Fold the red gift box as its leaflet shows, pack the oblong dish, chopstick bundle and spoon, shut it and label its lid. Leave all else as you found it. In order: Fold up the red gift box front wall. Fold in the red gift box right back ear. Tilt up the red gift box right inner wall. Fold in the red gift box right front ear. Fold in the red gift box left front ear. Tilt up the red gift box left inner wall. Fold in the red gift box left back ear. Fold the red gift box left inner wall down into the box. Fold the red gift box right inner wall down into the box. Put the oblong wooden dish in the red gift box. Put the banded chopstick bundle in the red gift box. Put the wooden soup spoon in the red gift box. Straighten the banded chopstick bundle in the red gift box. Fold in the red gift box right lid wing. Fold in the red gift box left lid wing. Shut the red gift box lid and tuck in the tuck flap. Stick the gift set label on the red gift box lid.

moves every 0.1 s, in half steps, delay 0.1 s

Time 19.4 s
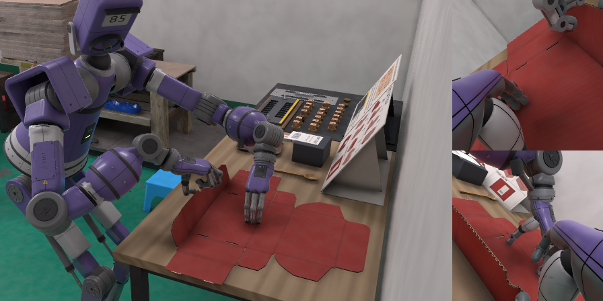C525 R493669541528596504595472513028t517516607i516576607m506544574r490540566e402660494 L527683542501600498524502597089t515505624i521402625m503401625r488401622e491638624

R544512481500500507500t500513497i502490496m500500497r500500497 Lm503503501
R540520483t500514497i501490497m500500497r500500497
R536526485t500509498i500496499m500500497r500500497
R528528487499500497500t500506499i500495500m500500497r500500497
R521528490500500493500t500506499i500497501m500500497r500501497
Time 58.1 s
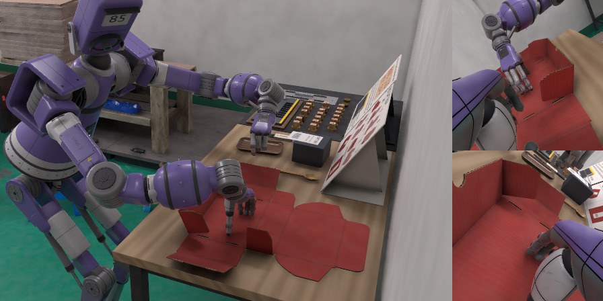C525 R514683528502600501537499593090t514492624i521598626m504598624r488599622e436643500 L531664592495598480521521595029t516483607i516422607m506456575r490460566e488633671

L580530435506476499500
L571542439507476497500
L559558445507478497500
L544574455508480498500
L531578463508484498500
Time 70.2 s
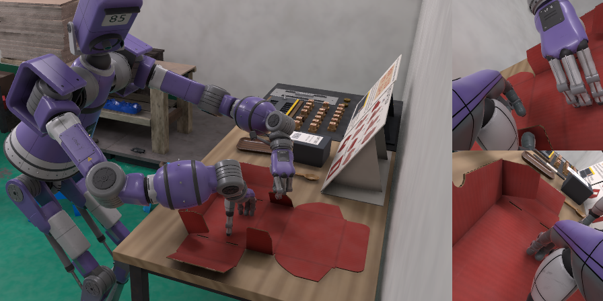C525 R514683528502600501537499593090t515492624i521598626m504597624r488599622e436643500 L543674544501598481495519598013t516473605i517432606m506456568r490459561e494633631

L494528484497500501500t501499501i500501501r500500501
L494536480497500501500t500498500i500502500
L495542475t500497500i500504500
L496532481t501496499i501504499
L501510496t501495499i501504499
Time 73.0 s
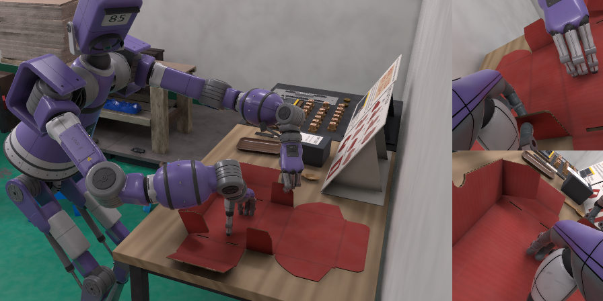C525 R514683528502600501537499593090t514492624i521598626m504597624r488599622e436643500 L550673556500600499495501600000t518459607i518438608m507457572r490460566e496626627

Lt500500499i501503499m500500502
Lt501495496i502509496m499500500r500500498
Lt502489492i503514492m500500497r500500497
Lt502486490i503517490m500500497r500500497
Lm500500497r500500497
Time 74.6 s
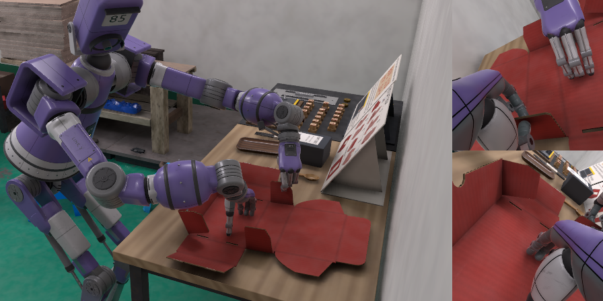C525 R514683528502600501537499593090t515492624i521598626m504597624r488599622e436643500 L548672557500600500495500600000t516457605i519441608m506455563r490458556e496626631

L453496510501500491500t506484489i503516490r500499500
L449504509502500482500
L449512509502500475500t507483488i503516489
Rt500505501 L452520507501500472500
L466522504502500482500
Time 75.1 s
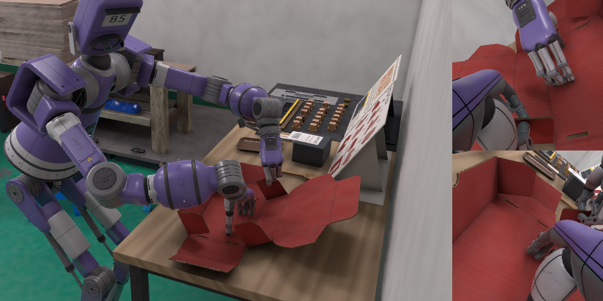C525 R514683528502600501536499593091t515492624i521598625m506598624r488599622e436643500 L537670560514599501495500600000t514457606i518443608m506455562r490457556e496629647

Ri500499500
hold
L499516502
L496516502502500501500
R501526496 L480520509501494498500
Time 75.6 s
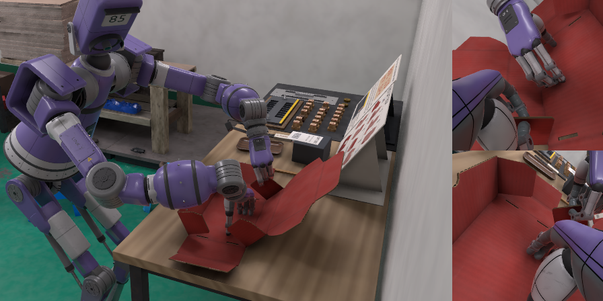C525 R514683528502600501536499593091t514492624i521598625m506598624r488599622e436643500 L533671560523597501495500600000t515456606i519443607m506455562r490457556e495630651

L464524512502490494500
L457532510502492489500t508483487i503516491
L460540503502498489500
Rt501504500 L469542499
L481538497
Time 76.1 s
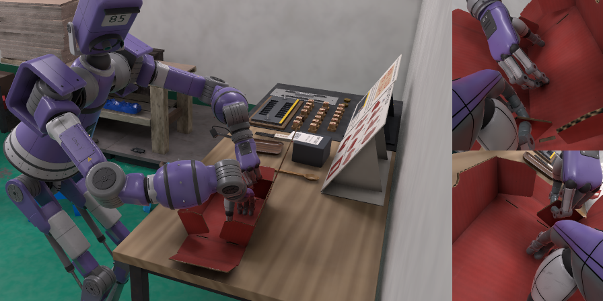C525 R514683528502600501536499593091t514492624i521598625m506598624r488599622e436643500 L525675562531595502490501600000t517457606i518443608m506455561r490457556e493633656

Rt501504501 L489536498
L497534498e498506499
hold
L504522501502498504500
L505522503
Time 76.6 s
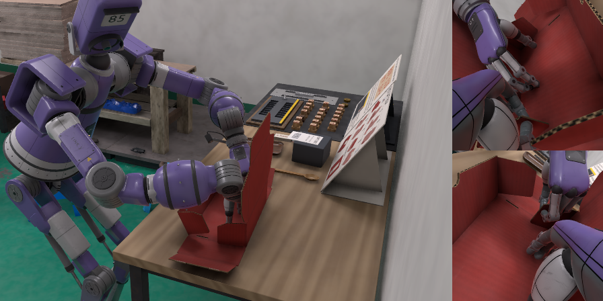C525 R514683528502600501536499593091t514492624i521598625m506599624r488599622e436643500 L523678561532595502491501600000t518458607i518444608m506454560r490457556e493635656

hold
R501522496t501508501i500497500m498497501r500493500
R501498496t501519502i500491501m498494501
R501468496t502531502i499485502m499490502
R498442496499508502500t502537498i499481501m500488501r500498500 Lt503483488i504515489
R492432495500516500500t502528495i500483499m500489499r500495500
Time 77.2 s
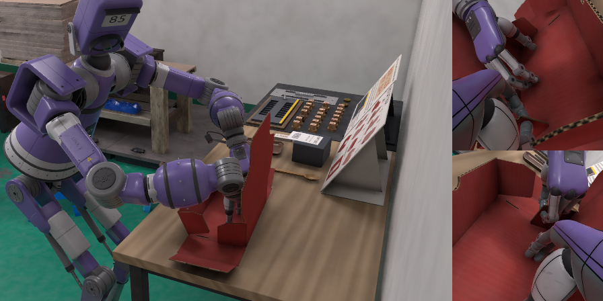C525 R513682528501600500536500593074t515504625i521592626m504595625r488592622e436642499 L523678560532595502491501600000t518458607i518444608m506454560r490457556e493635656

R485440490502526501500t499489499i501508499m500499500r500499500
R481446485502534501500t499479501i501509499m500498500r500496500
R481460485500534500500t499486501i500499499m500493500r500489500
Rt500493500i500497499m500497500r500495500
R499498497501506503500
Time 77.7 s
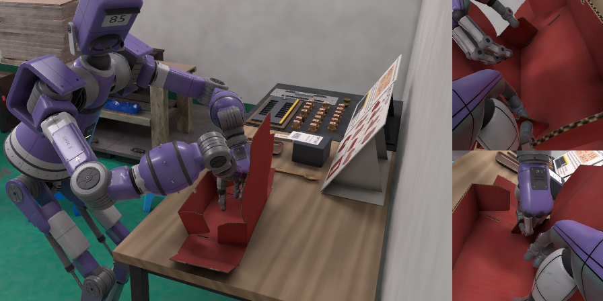C525 R509665525501600500558500582054t515514624i521583626m504582625r488585622e429639492 L523678561532595503490501600000t518458607i518444608m506454560r490457556e493634656

Rm500503500
hold
R502504501
hold
hold
R503500499 L503502499500500500500
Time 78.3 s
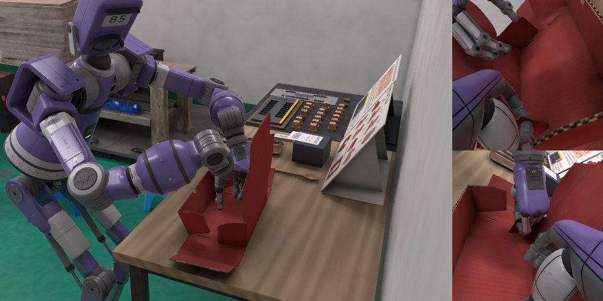C525 R509665525500600500560500580057t515511624i521583625m504583625r488584622e428639492 L523678561532595503490501600000t518458607i518444608m506454560r490457556e493634656

hold
hold
hold
hold
R495496497500508500500 L498518503499498504500
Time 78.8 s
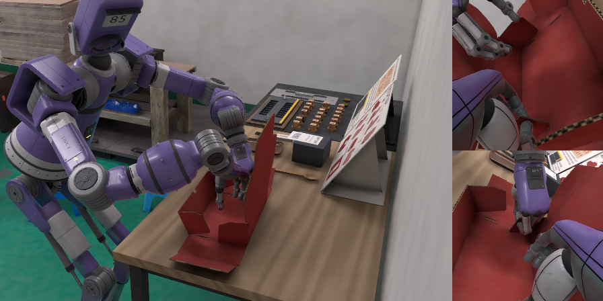C525 R509665525500600500560500580057t515511624i521583625m504583625r488584622e429639492 L523678560533594502491501600000t518458607i518444608m506455561r490457556e493634656

R488488492500518500500 L497528508501498506500
R485484486500528500500 L499528509
R488484482500532500500 L501526506
R487486480500534500500
R485488479500536500500
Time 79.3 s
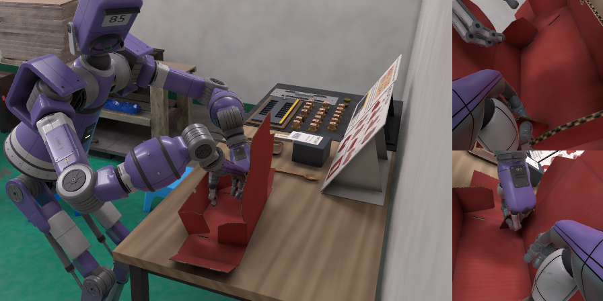C525 R506661522500600500573500568057t515511624i521583625m504583625r488584622e423639488 L523678561532595502490501600000t517458607i518444608m506454560r490457556e493635657

R485490479502538501500
R486492477502538501500
R486494477500536500500
R485496479500534500500r500499500
R483500479500534500500
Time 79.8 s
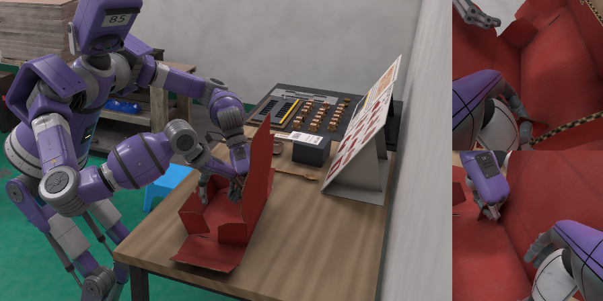C525 R501658517500600500592500539057t515511624i521583625m504583625r488584622e415638484 L523678561532595502490501600000t517458607i518444608m506454560r490457556e493635657

R481504481499536502500t500501500m500499500
R481504481501536503500
R481504481501534503500i500499500m500500501
R483504482501532503500m500499500
R485506486499528504500
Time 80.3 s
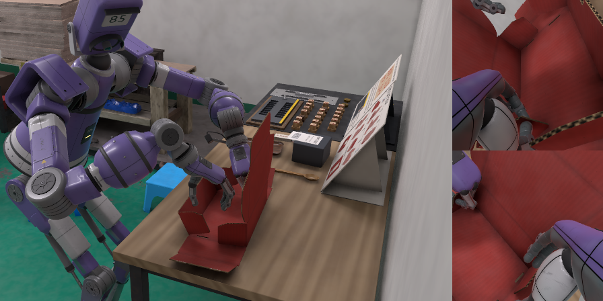C525 R496658511500600500600500508056t515511624i521582625m504583625r488583622e409639481 L523678561532595502490501600000t517458607i518444608m506454560r490457556e493635657

R493504493499518502500
R499502497
hold
hold
R500518500
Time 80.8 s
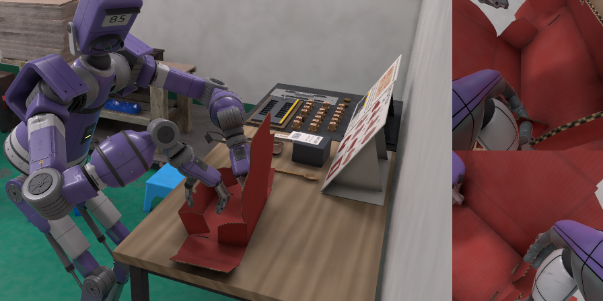C525 R493659509499600500600501494055t515511624i521582625m504582625r488583622e407639481 L523678561532595502490501599000t517458607i518444608m506454560r490457556e493635656

R500530500501502503500
R504528498
R509518497500502500500
R517510496
R522510495
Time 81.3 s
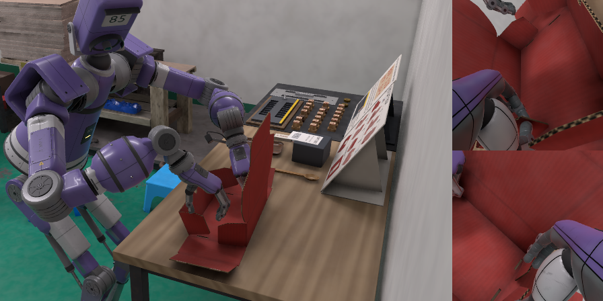C525 R494664509498600500600502492055t515511624i521582625m504582625r488583622e406640482 L523678561532595502490501599000t517458607i518444608m506454560r490457556e493635656

R528512494
R529516492
R526516493
R520516494 L502524504
R514514497 L501518503
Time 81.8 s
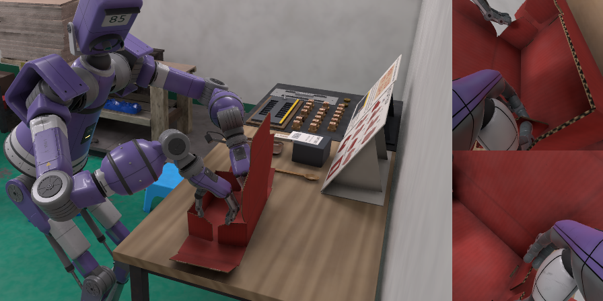C525 R500666507498600500600502492054t514512624i521582625m504582625r488583622e411641483 L523678561532595502490501599000t517458607i518444608m506454560r490457556e493635656

Rt502499500 L500514500
Rt502499501m500502501 L500512500
R500508500
hold
Rt501498500m500503501
Rm499504501 Lt502486491i502512492m500500502
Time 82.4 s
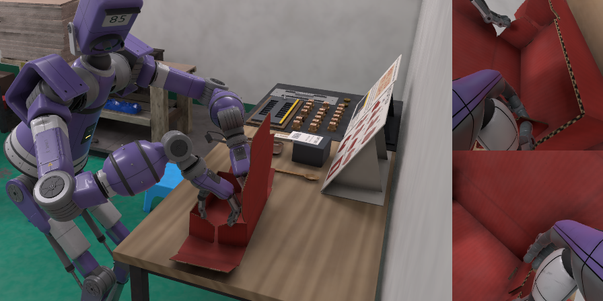C525 R501666507498600500600502492053t515513625i521582625m504580625r488583622e411642484 L523678561532595503490500599000t517458607i518444608m506454560r490457556e493635656

Lt501495497i501504497m500500501
Rt501497500 Lt500501500i499499500
Rm500505501 Lt500501500i497498500
Lt501502500i499497501
Rt501497500 Lt501502499i499497500m500500501
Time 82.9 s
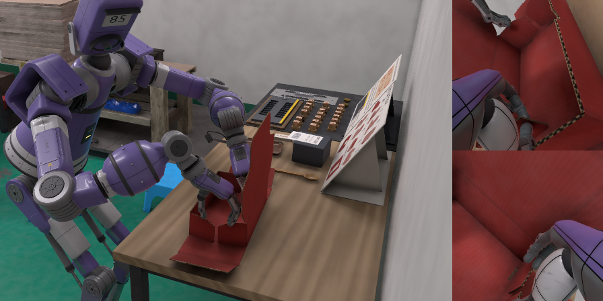C525 R501666507498600500600502492053t515513624i521582625m504580625r488583622e411642484 L522678561531595503490500599000t517460607i519443608m506454560r490457556e493635656

Rm500506501 L500512500501500503500t501507500i499495500m500500503r500501502
Rt501496500 L500510500t500509500m500502509r500502506
Lt500508500i500499500m500504512r500503507
Lt500504499m500501515r500501506
L503506499t500501499m499499514r500500504
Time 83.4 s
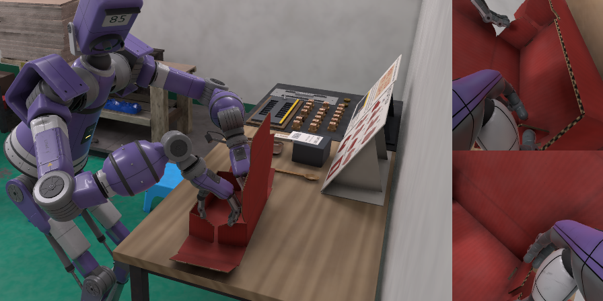C525 R501666507499600500600501492055t515512624i521582625m504582625r488583622e411642484 L522679561531595503490500599007t517470607i518438608m507458566r490460562e493635656

L507486497t500497499m499498511
L509458494t500501500i499496500m500500501
L507438493t500508501i499490499r500500502
L500438500499502502500t499512500i498486499
L500448519495506508500t498514503i498486502m500500498
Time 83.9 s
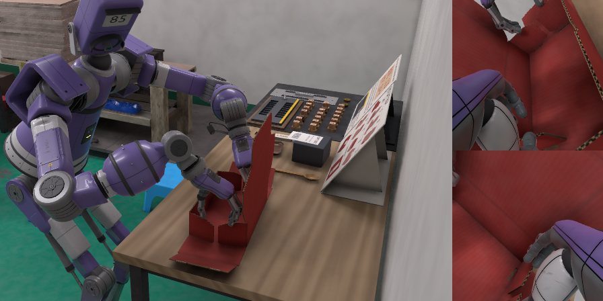C525 R501666507499600500600501492057t515510624i521582625m504583625r488583622e411642484 L523669560530595503490500599016t517475607i517432608m506456577r490459566e494631655

Rt500499500 L502460537490510515500i498491503m500500498
L500470555486516522500m500500498
Rt500500501 L500472567482520524500
Rm499503502 L501476565482520524500
L502480556483518522500
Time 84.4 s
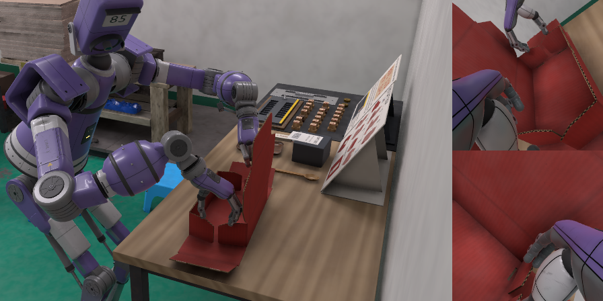C525 R501666507499600500600501492056t515511625i521582625m504583625r488583622e411642484 L523659572514598489502511599033t515487610i515420610m506456574r490459566e492628667

Rt501500500m500502501 L502490534490510515500e489494528
Rt501505499i500497500m501500500 L501498513e497492512
Rt501509499i500494500m501498499
Rt500510499m500497500
Rt500506499i500499500m500498500
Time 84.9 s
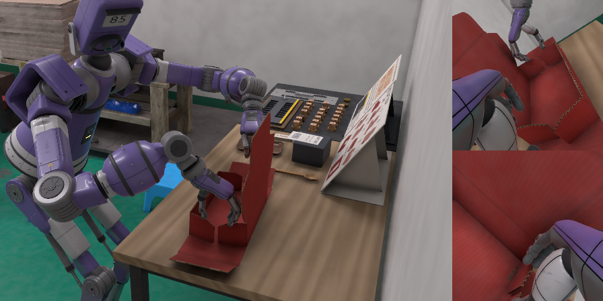C525 R501666507499600500600501492048t515516624i521578625m504582625r488583622e411642484 L522657578505598482507517598033t515487610i515420610m506456574r490459566e489627674

Rt500499500i500502500
Rt500496500i500503500
Rt500495501m500500501 L499500497
hold
Rt500495501i500502501
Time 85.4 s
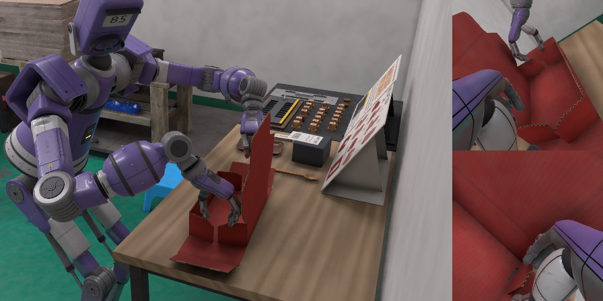C525 R501666507499600500600501492046t515519624i521579625m504581625r488583622e411642484 L522657578505598482507517598033t515487610i515420610m506456574r490459566e489627673

Ri500502500
Rt500496500m500501500 L500500500
hold
Lt500501501i500499502m500500501
Rt501497500 Lt501504506i500493508m499499511r500501505
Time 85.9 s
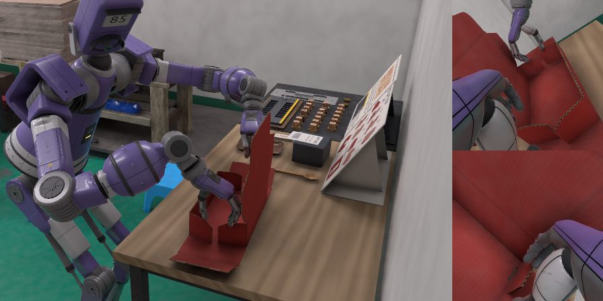C525 R501666507499600500600501492050t514516624i521581625m504581624r488583622e411642484 L522657578505598482507517598033t515487610i515420610m506456574r490459566e489627673

Lt501512512i502484513m498488532r499499525
Lt500519512i503480511m498459546r498473549
Lt497519506i505485504m499446536r498446547
Lt500512501i504496501m500458515r499439525
Lt500504500i503498500m500475502r500467505
